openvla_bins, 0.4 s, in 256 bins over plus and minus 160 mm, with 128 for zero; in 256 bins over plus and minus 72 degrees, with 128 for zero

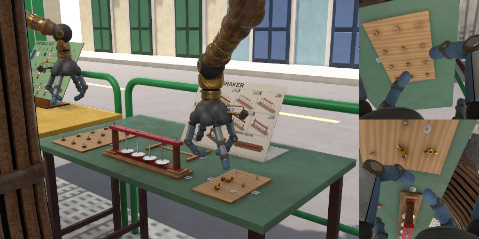R 98 112 1290, 2 97 24, -98 7 -21, 28, tips 0 -24 163, 146 0 158, 0 24 163, -144 0 159. L -487 -89 1796, 2 97 24, -99 -1 13, 55, tips 0 38 168, 146 0 157, 0 -37 168, -146 0 157. Base. Camera 520, -2 -97 -24

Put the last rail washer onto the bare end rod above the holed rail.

170 171 97 127 125 127 36 128 128 128 128 128 128 128 128 128 128 128 128 128 128 127 128 128 128 73 128 128 128 128 128 128 128 128 128 128 128 128 128 128 128
